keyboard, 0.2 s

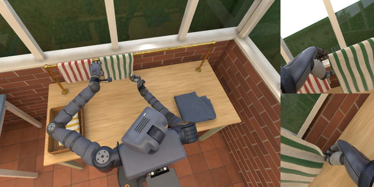R -50 1178 846, -88 10 46, 47 22 85, 0, tips 15 44 125, 22 53 126, 4 47 125, -13 47 122, -27 49 109. L -250 903 722, 10 73 67, 28 63 -73, 50, tips 15 -15 125, 21 -80 125, 4 -79 125, -13 -80 122, -27 -82 109. Base. Camera 1273, 3 87 50, 100 -3 0

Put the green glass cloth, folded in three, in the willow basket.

L> d2 r31 w14 k4 j4
